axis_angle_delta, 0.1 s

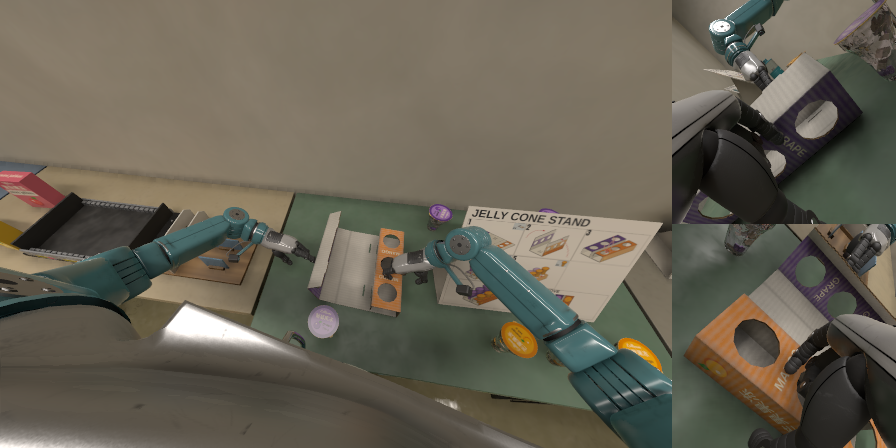R 409 -71 64, 2 -11 -99, -12 99 -11, 41, tips 15 8 118, 15 83 118, 6 44 74. L 374 229 47, 6 -47 -88, -10 88 -47, 59, tips 16 5 125, 15 -95 126, 6 -43 75. Base. Head 19 53. Camera 109 25 666, 56 20 -80, 33 -94 0

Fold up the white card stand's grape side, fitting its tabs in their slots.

right position: -0.1 -0.4 -0.9; rotation: -1.00 0.09 0.02 1.6; gripper: 4.3; thumb: 0.0 0.0 0.0; index: 0.0 0.6 0.2; middle: 0.0 0.0 0.0
left position: 0.4 -3.1 0.9; rotation: -1.00 -0.05 0.00 5.2; gripper: 6.1; thumb: 0.0 0.0 0.0; index: 0.0 -0.5 -0.1; middle: 0.0 0.0 0.0
